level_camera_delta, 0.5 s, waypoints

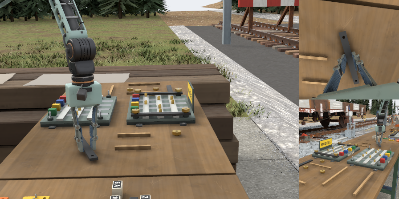R -198 409 1146, 0 100 -2, -93 -1 -37, 23. Base. Camera 439, -1 24 97, 100 2 0

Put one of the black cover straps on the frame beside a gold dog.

R487442564501476500490 B500500500
